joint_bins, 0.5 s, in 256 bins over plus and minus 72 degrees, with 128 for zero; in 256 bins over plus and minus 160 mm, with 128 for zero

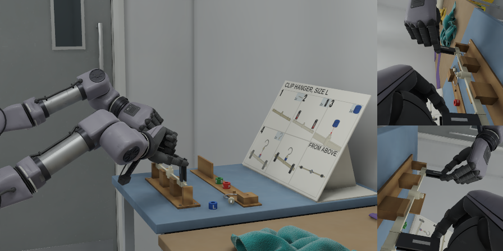R joints 22 -2 96 37 -49 -99, 695 -181 932, 90 -12 -43, 23 95 21, 5, tips 16 31 124, 21 59 125, 5 44 68, -12 41 60, -27 38 54. L joints 45 -14 67 34 -68 -95, 732 15 933, 67 -15 -73, 1 98 -19, 5, tips 16 -32 124, 22 -59 125, 5 -44 68, -12 -41 60, -27 -39 55. Torso joints 408. Base. Camera 13 -1392 1263, 49 85 -17, 86 -50 0

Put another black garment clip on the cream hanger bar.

128 128 127 129 129 127 0 128 128 128 128 128 128 128 128 128 128 128 128 128 128 128 128 128 127 128 129 127 0 128 128 128 128 128 128 128 128 128 128 128 128 128 128 128 128 128 128 128
